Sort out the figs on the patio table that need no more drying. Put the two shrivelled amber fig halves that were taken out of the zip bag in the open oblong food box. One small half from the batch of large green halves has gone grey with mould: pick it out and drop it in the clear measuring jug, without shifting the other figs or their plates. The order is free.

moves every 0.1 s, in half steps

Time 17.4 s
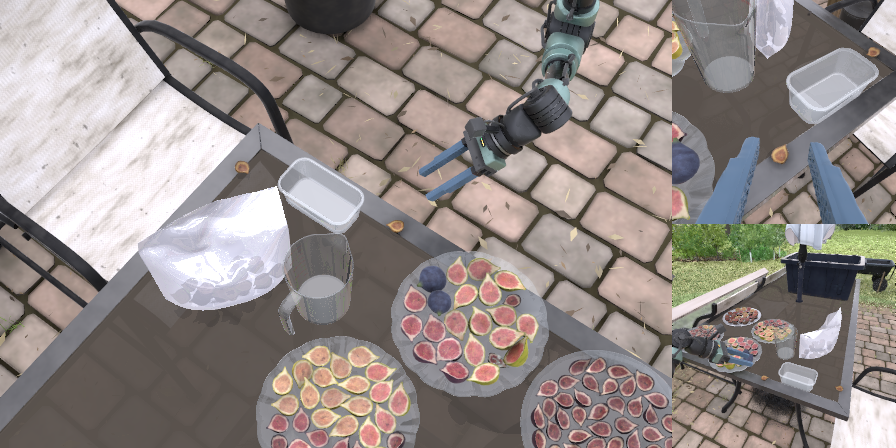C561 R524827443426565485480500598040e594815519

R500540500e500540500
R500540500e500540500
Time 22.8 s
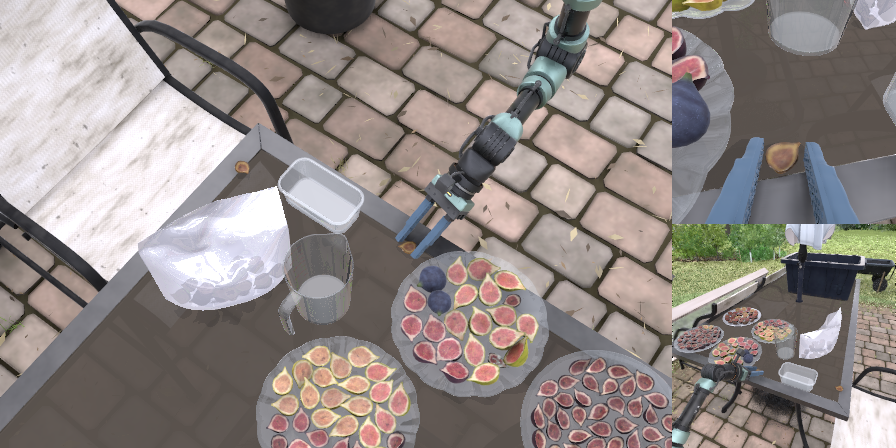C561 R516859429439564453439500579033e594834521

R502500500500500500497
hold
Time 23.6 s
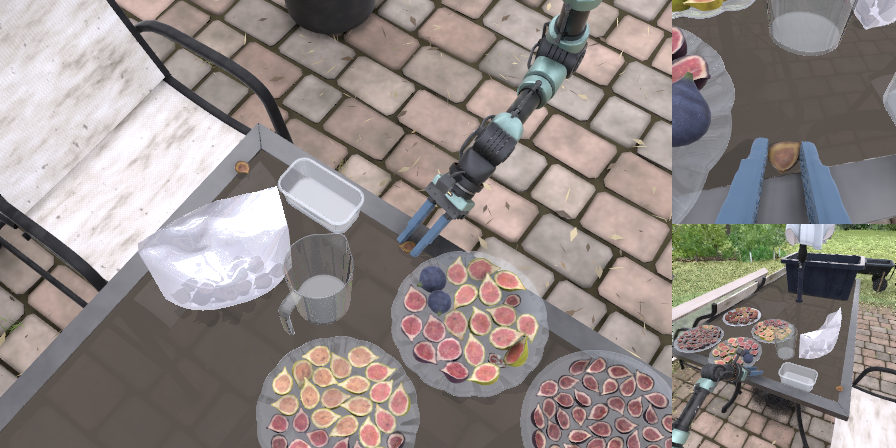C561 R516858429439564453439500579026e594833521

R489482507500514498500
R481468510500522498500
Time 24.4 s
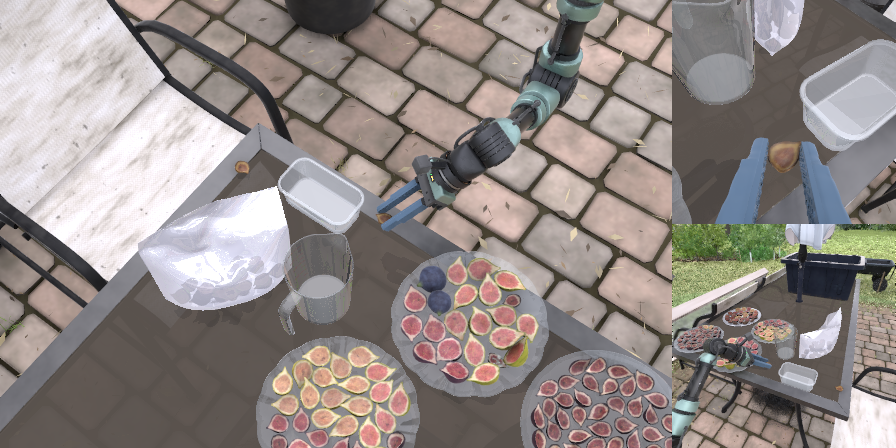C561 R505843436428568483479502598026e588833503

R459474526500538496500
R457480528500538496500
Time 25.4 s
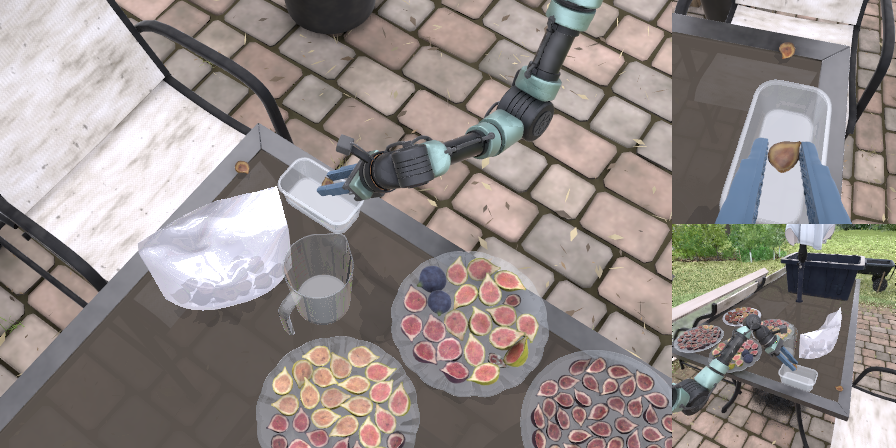C561 R478838453442574535552501586026e570820477

R459526526500526498500
R463548524500516498500
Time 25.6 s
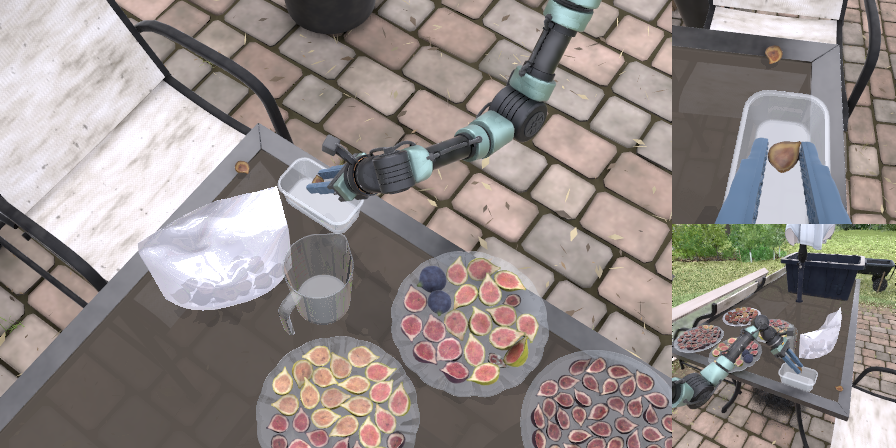C561 R475840456445574539558500581026e566817474

R467566523
R474566517
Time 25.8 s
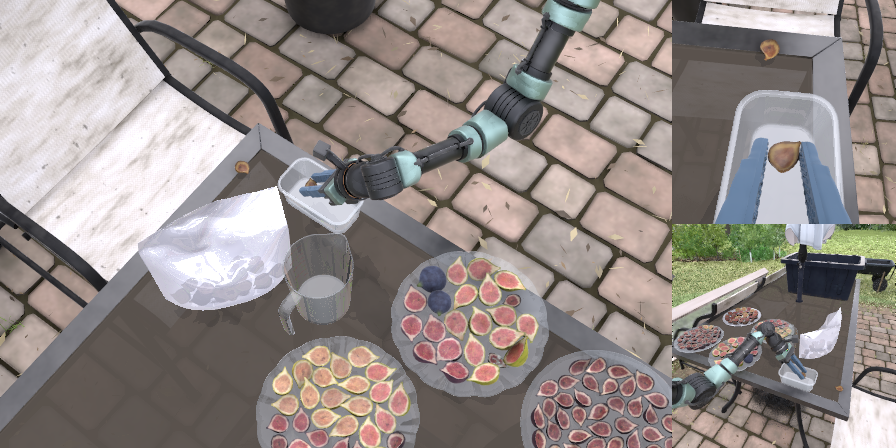C561 R470849459447574541560499580026e564817475

R483554512
R489538509
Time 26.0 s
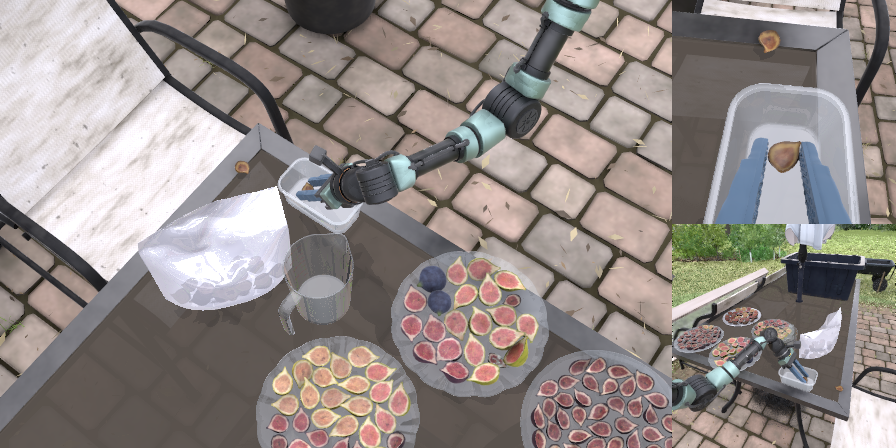C561 R469855460447574541560499580026e564817477

R493526505
R496514504
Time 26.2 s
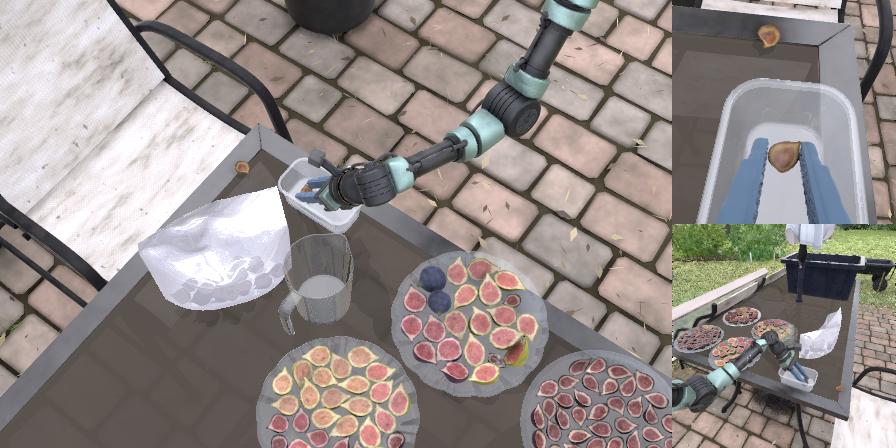C561 R468857460447574540560500580026e563818477

hold
hold
hold
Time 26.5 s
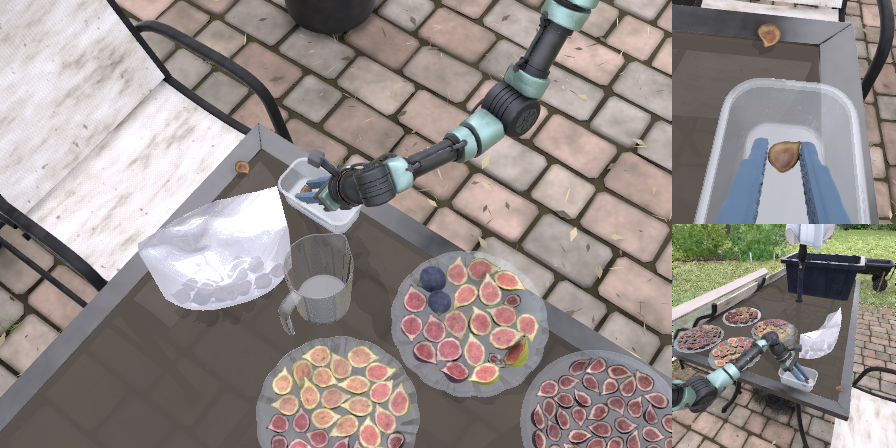C561 R468857460446574540560500580026e563818477

R500500498500500500507
hold
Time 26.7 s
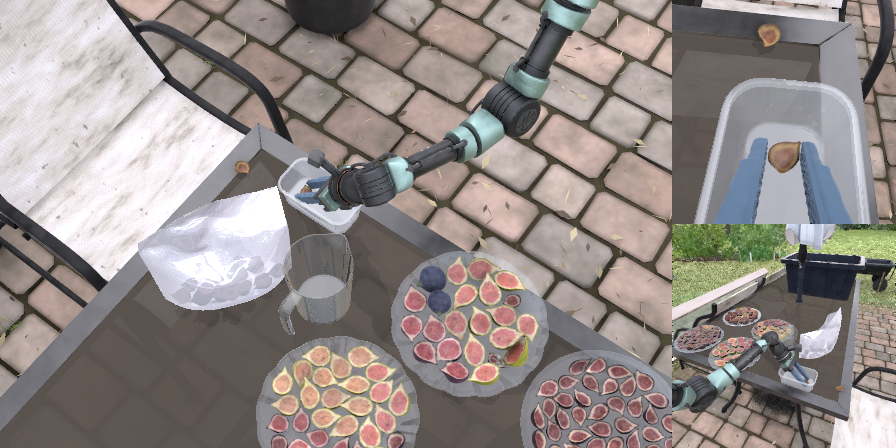C561 R468857460447574540560500580032e563818477

hold
hold
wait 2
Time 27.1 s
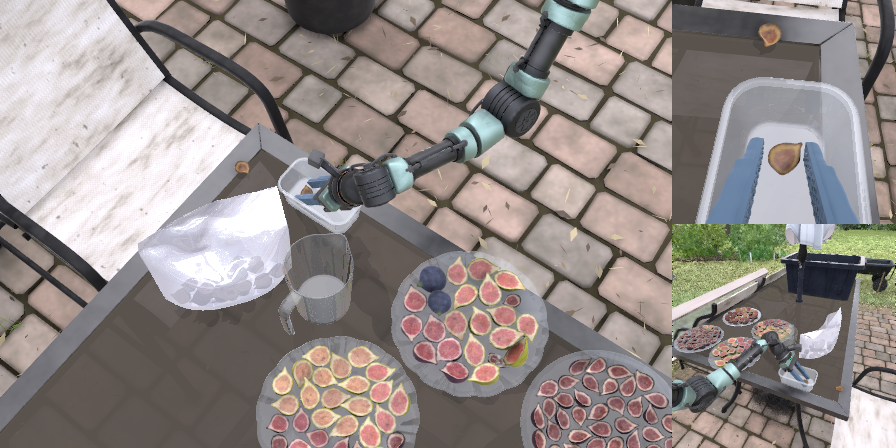C561 R468857460446574540560500580033e563818477

R506484497
R511464493
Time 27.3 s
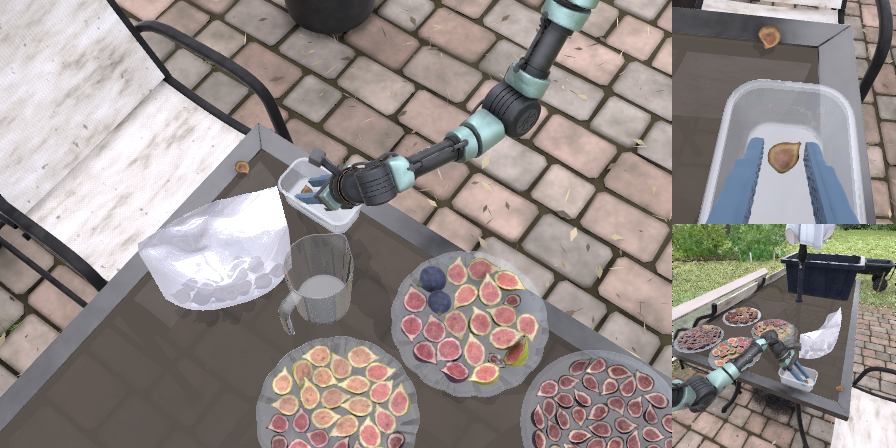C561 R469855460446574540560500580033e564818477

R518440486
R522424482e508490479
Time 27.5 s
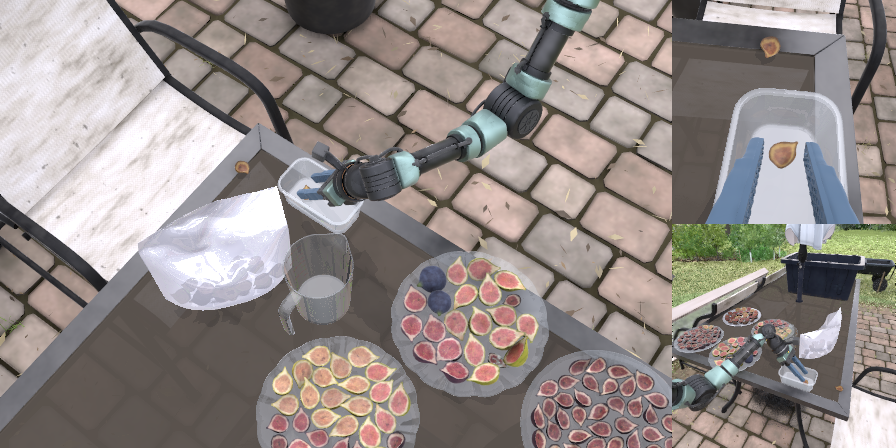C561 R470850459446574540560500580033e564817476

R515426488
R502442498500498498500
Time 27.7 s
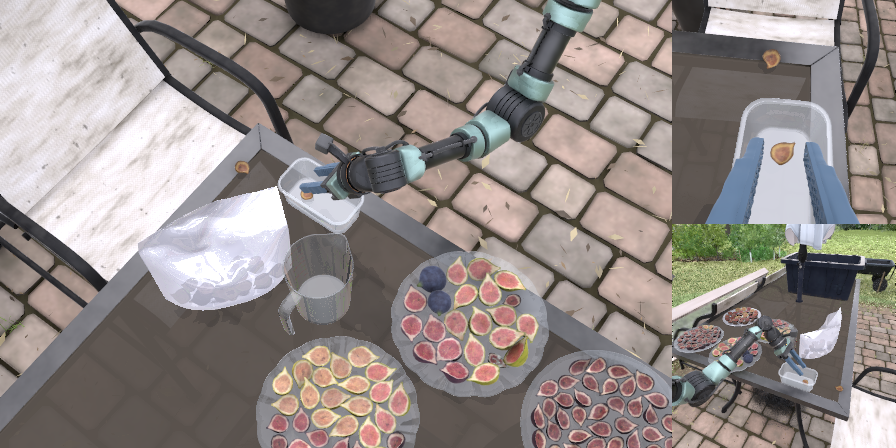C561 R472840457446574540560500580033e565816474

R474468513498488496500
R449490529497478494500
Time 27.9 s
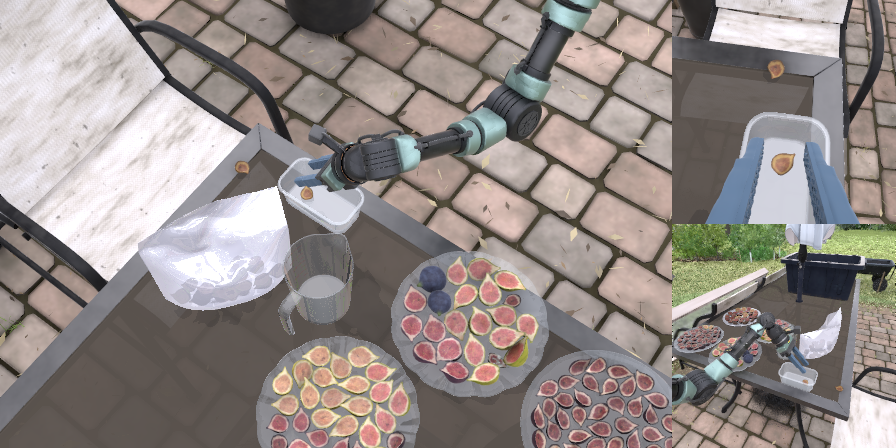C561 R468837459446576536555500584033e563815474

R429508545495472491500
R418518552495470489500
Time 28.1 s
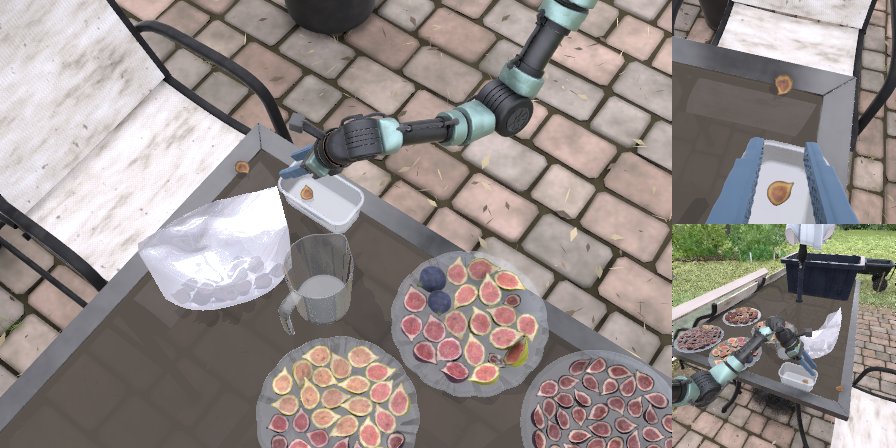C561 R462838463445578530548499588033e560815476

R418520550495472489500
R427516543495474491500
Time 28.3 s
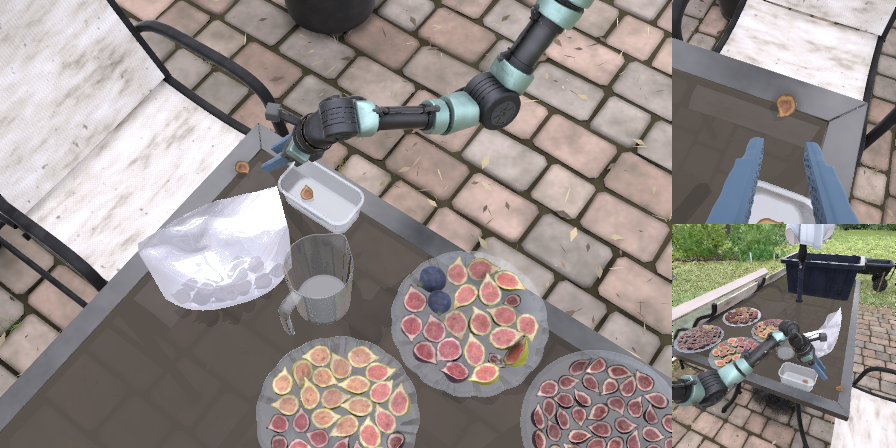C561 R451841469446581522536499593033e554813479

R448512533496482496500
R468506521498488498500
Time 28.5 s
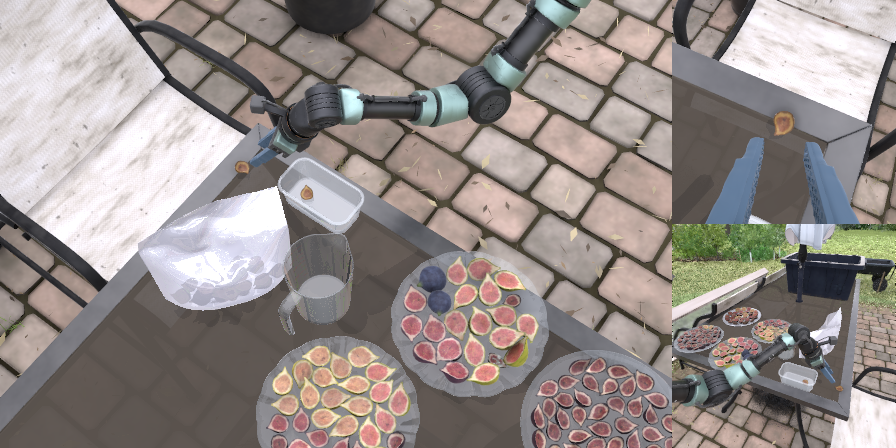C561 R446842473446582517530499595033e550811481

R485502508
hold
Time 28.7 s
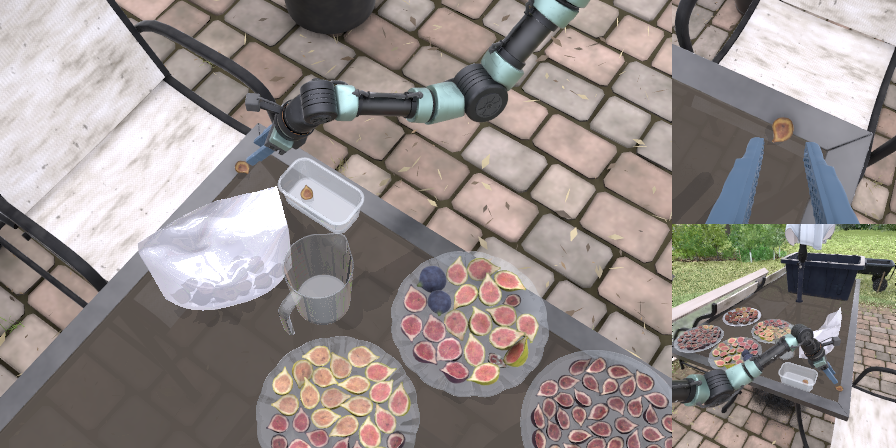C561 R445842473446583516528500596033e549811481

hold
R494514501498500500504
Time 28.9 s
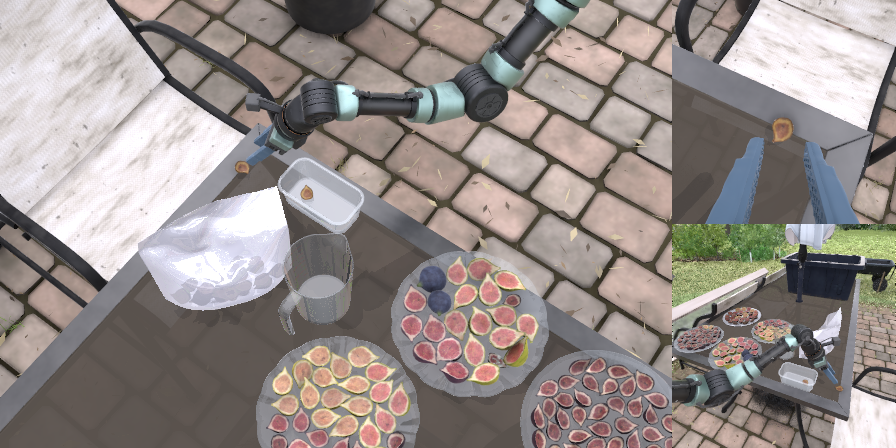C561 R445842473446583516528500596033e549811482

R483530504
R473548507
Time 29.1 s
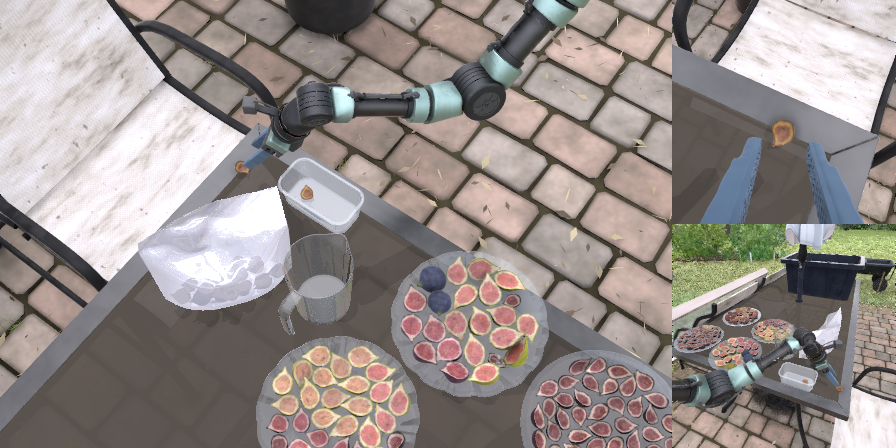C561 R442846474446583516528500596037e548810482

R467560509
R471554509
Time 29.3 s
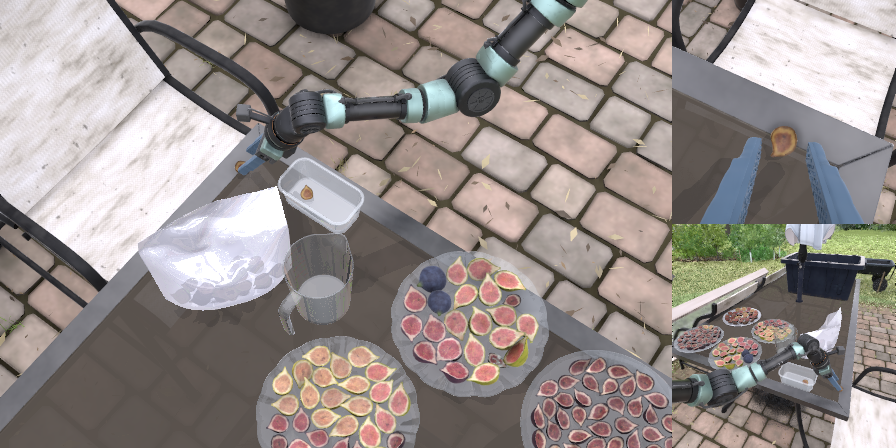C561 R439853475447583516529500596037e546809483

R477538506
R485528505
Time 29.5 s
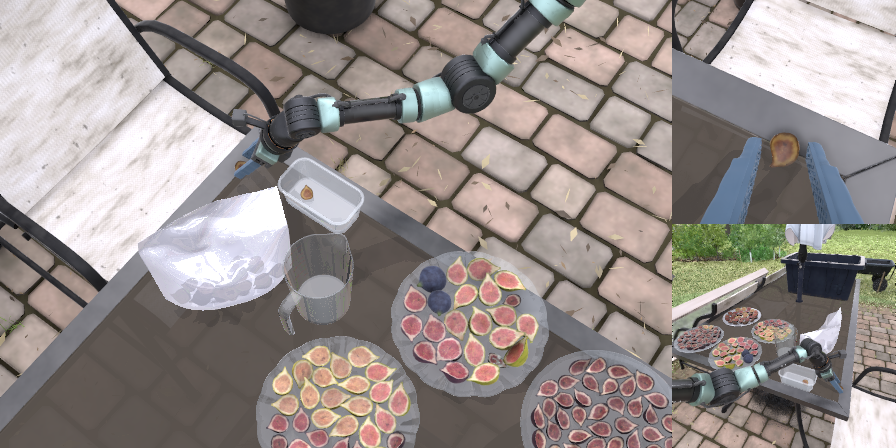C561 R437857476446583516528500596037e544808484

R489520505
R494512501
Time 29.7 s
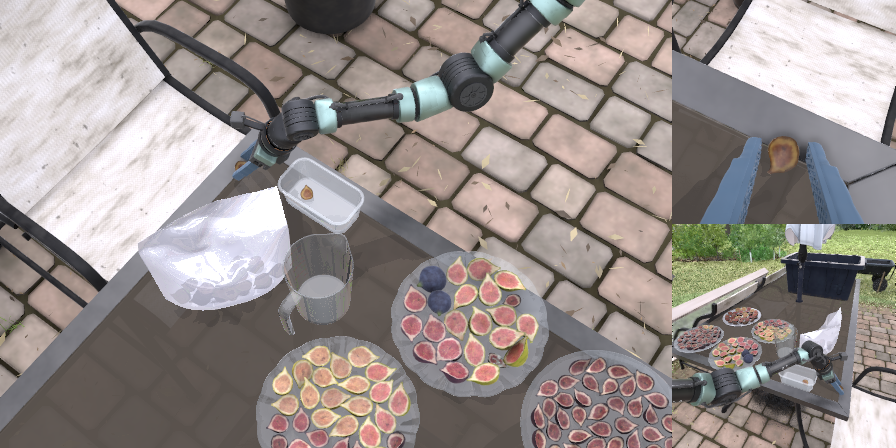C561 R436859476446583516529500596037e543807485

hold
hold
hold
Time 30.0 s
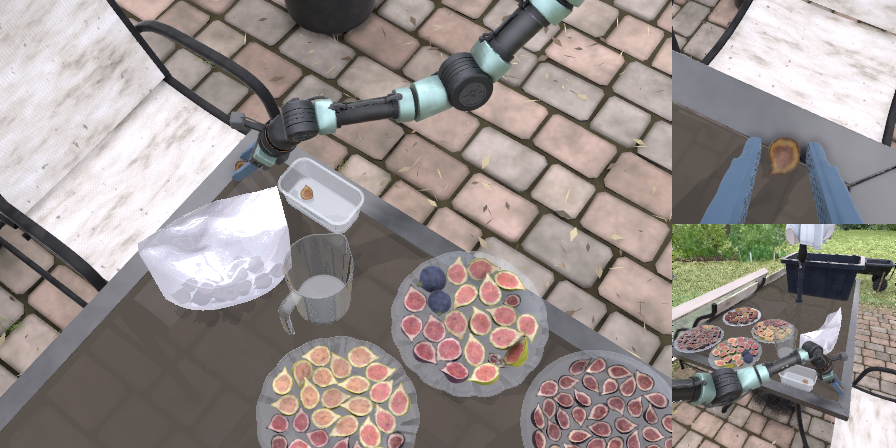C561 R435859476446583516528500596037e543807485

R500500500500500500497
hold
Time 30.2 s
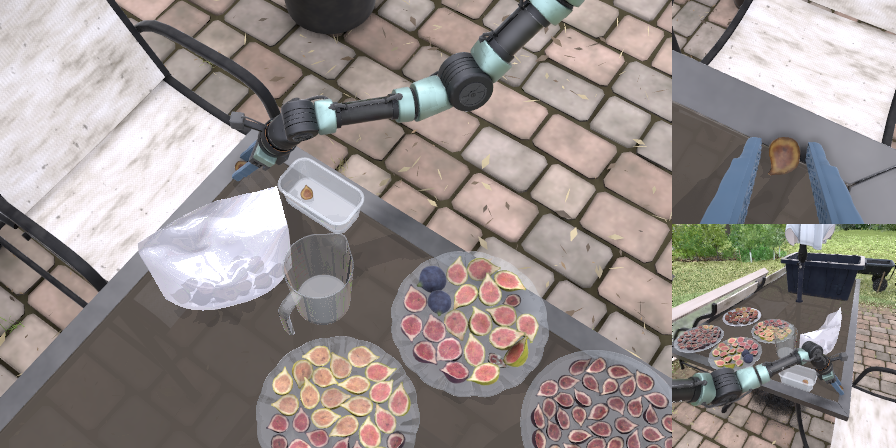C561 R435859476446583516528500596037e543807485

R500500500500500500497
hold
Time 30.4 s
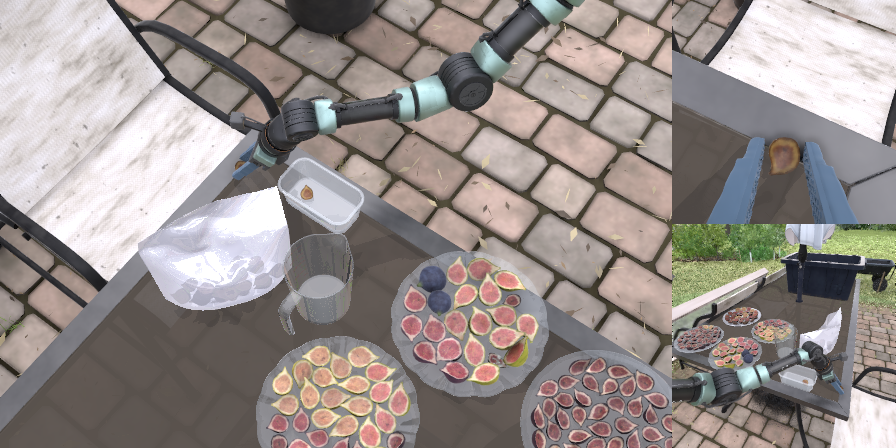C561 R435859476446583516528500596032e543807485

R500500500500500500497
hold
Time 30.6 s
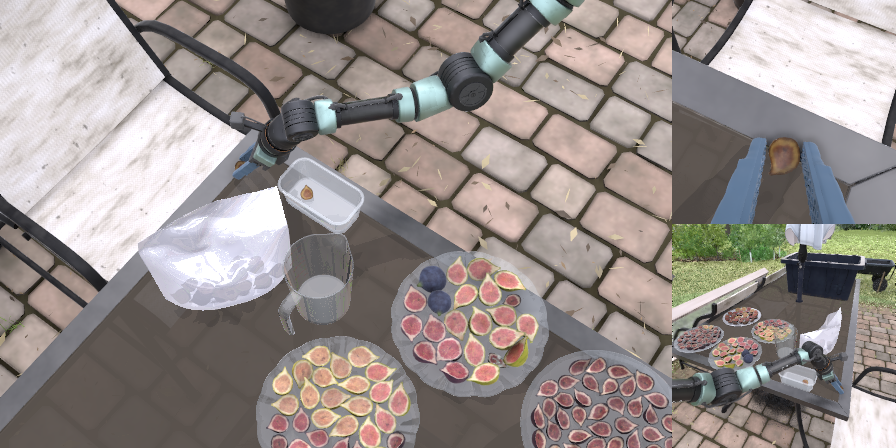C561 R435859476446583516528500596029e543807485

R500500500500500500497
hold
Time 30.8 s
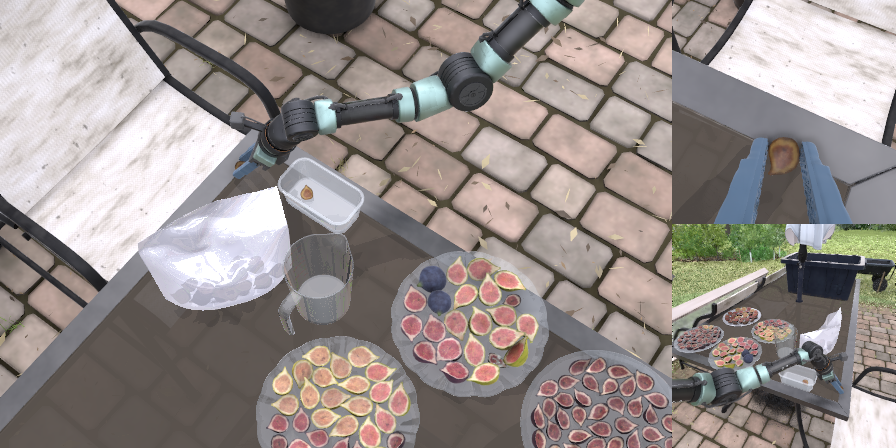C561 R435859476446583516528500596026e543807485

R502500500500500500497
hold
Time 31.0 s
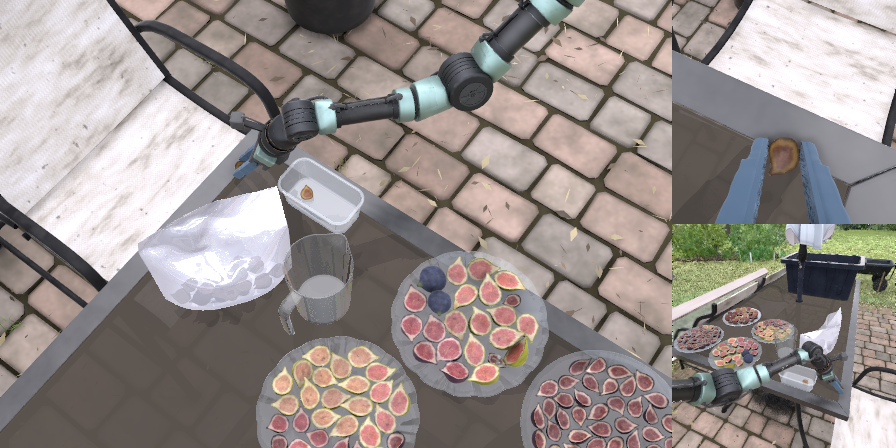C561 R435859476446583516528500596025e543807485

R500498500
R506488497500504500500
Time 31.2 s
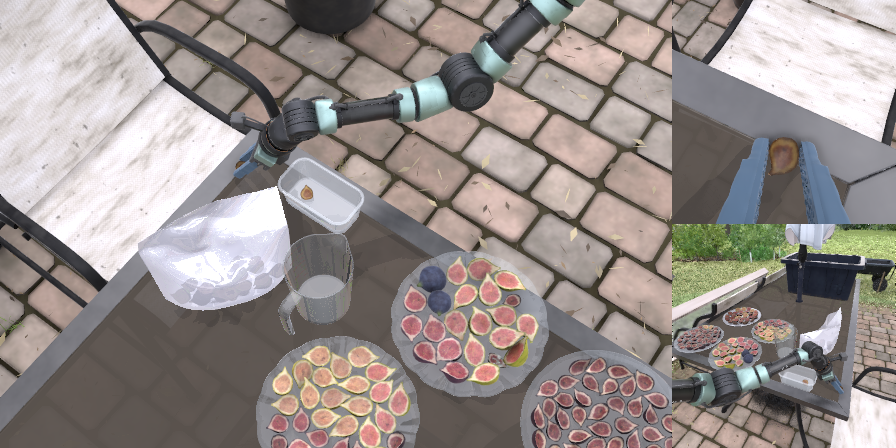C561 R436859476446583516528500596025e543807485

R515472492502506502500e516506484
R530452481502510504500
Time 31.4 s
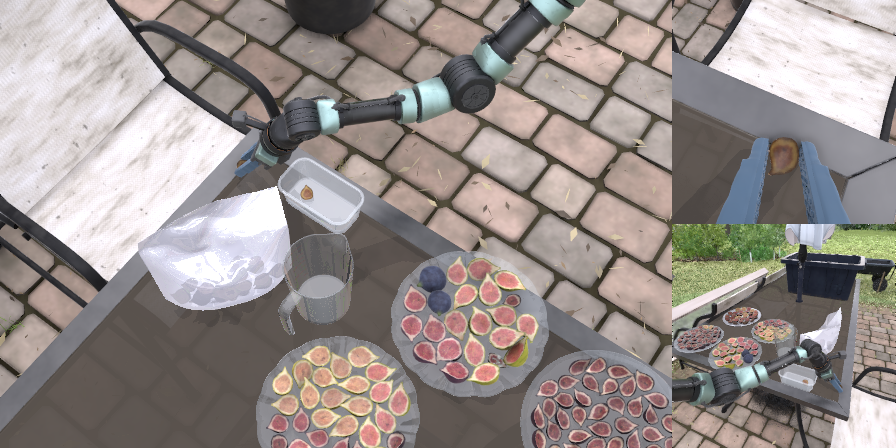C561 R437856475446582517531500595025e544808483

R545434475502514504500
R558434468504516504500
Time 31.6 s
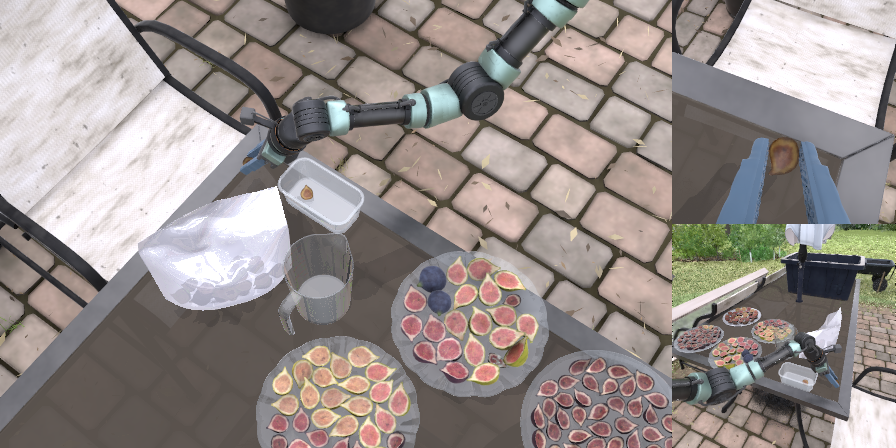C561 R442849472445581520535501594025e548810481

R568442461504516504500
R577456456504518504500
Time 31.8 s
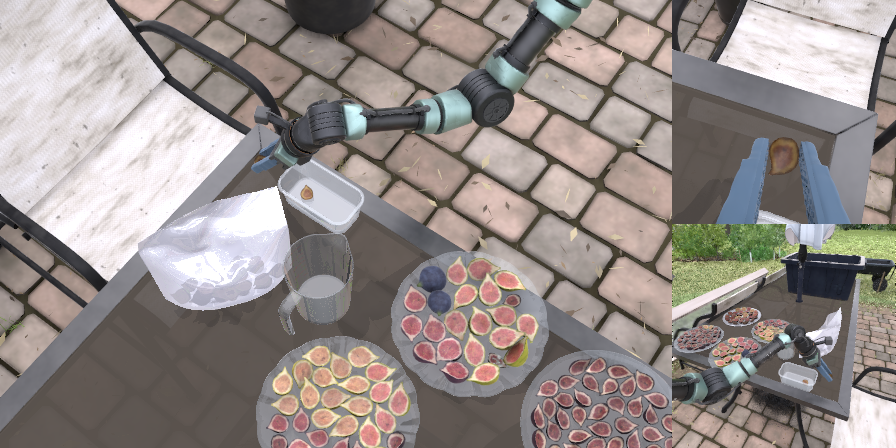C561 R449842468445580524541500591025e552811478

R583470452503518506500
R586484451505518507500
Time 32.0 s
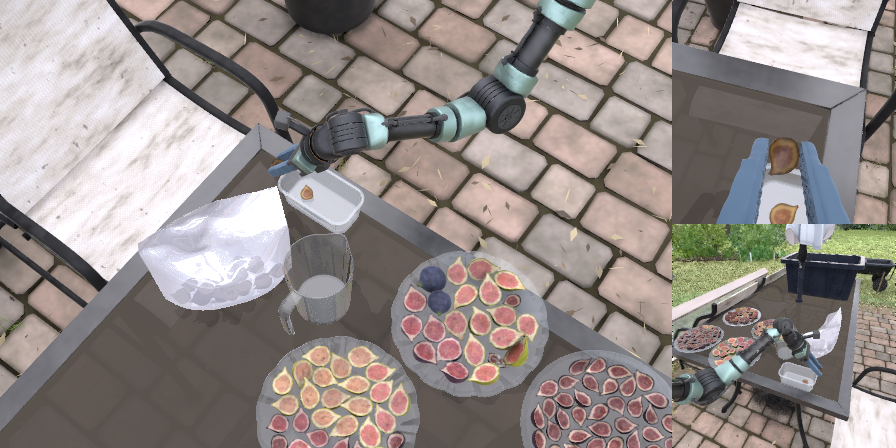C561 R459839463445578529547501588025e558814476

R586492451506518505500
R583496452504516504500
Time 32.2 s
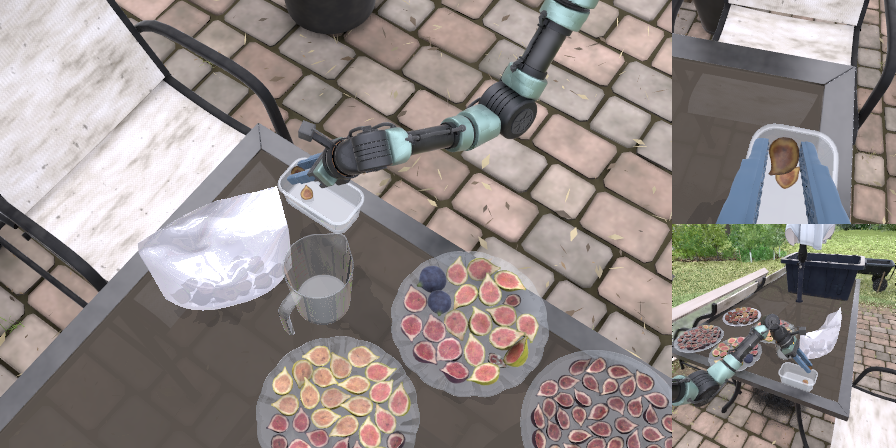C561 R468838458445576534553500585025e562815475

R575502456502514504500e538506482
R553518469502512502500
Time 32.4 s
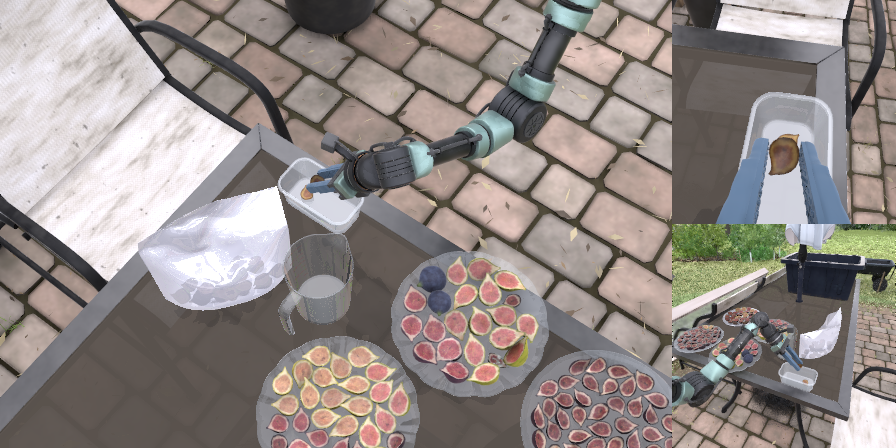C561 R476838453445575537557501582025e567816473

R530538485502510500500
R506556501
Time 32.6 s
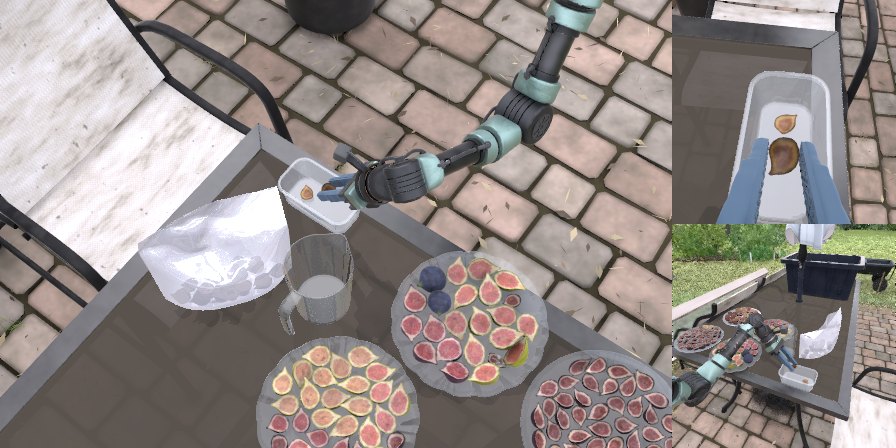C561 R480842451447575540560500580025e568817473

R489566509
R483560512
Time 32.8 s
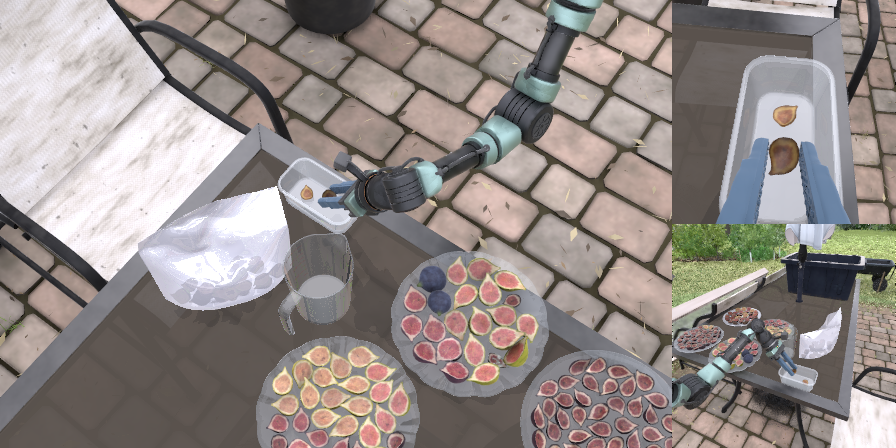C561 R480847452447574540561500580025e569818474

R485546510
R489532509
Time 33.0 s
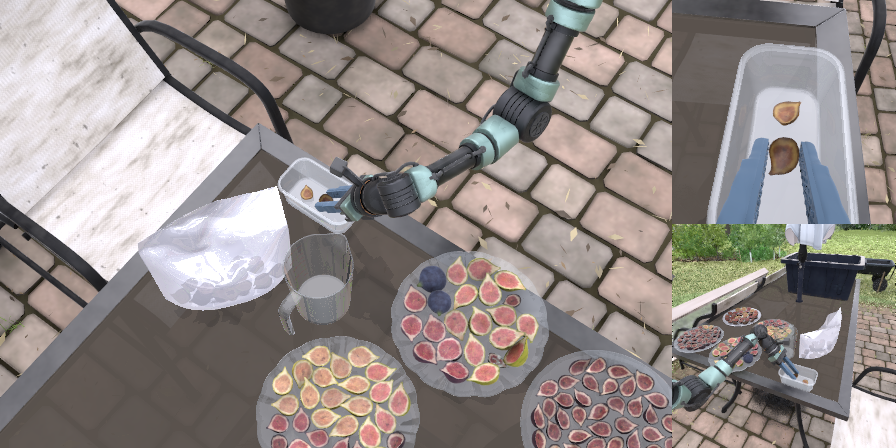C561 R478853453447575540561500580025e568819475

R493524505
hold
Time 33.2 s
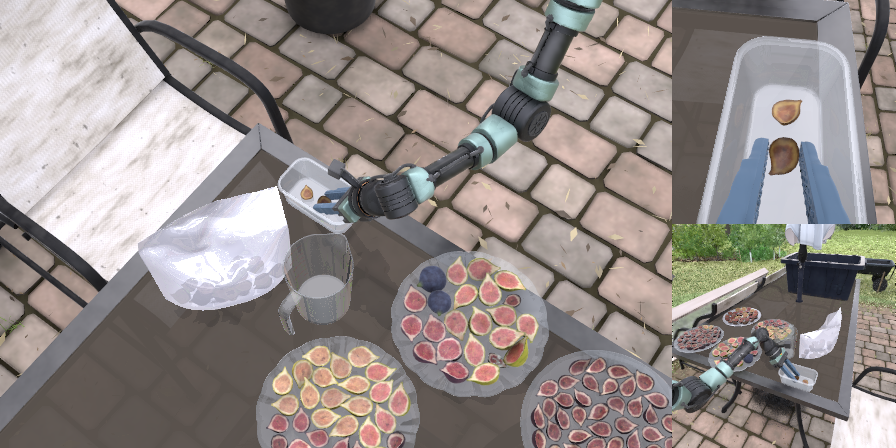C561 R477857454447575540561500580025e568819476

hold
R500500500
